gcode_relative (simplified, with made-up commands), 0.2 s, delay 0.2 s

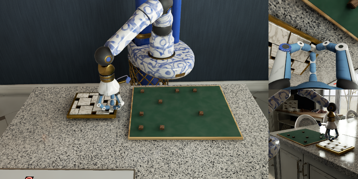R 404 -399 37, 1 1 -100, 92 -38 1, 17, tips 0 -16 132, 15 8 133, -15 7 132. Base. Camera 1227 -547 694, -79 25 -56, 33 94 -5

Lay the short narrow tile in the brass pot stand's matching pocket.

G91 G1 X0.1 Y-0.1 Z-2.4 A0.0 B0.0 C0.0 S2.3
